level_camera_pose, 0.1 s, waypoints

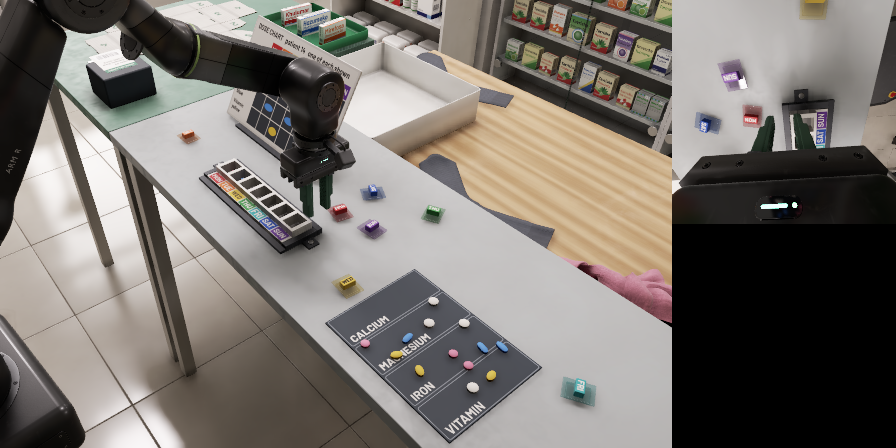R -37 671 861, 0 100 0, -78 0 -62, 26. Base. Camera 729, 0 64 77, 100 1 0
R491668465500600500422500438026 B500500500

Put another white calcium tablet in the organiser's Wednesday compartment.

R509668447500600500422500438026
